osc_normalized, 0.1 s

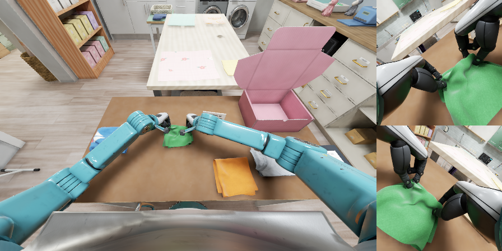R 504 1 817, 1 21 -98, 99 15 4, 0, tips 15 38 124, 16 55 125, 6 44 66. L 510 104 818, 0 -20 -98, -99 14 -3, 0, tips 18 -42 124, 19 -56 126, 6 -44 69. Base. Head 0 54. Camera 136 0 1365, 58 0 -81, 0 -100 0

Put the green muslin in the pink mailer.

[0.000, 0.000, 0.000, 0.000, 0.000, 0.000, 1.00, 0.000, 0.000, 0.000, 0.000, 0.000, 0.000, 0.000, 0.000, 0.000, 0.000, 0.000, 0.000, 0.000, 0.000, 0.000, 1.00, 0.000, 0.000, 0.000, 0.000, 0.000, 0.000, 0.000, 0.000, 0.000, 0.000, 0.000, 0.000, 0.000, 0.000]
